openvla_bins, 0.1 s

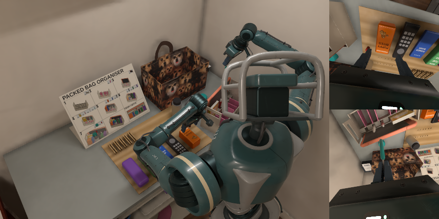R 307 -235 1296, -27 48 83, -70 50 -51, 4. L 123 83 1284, -11 55 83, -80 45 -40, 69. Base. Camera 1102, 1 -70 -72

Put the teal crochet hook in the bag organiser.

138 124 132 131 124 126 0 130 130 130 118 131 122 160 128 128 128
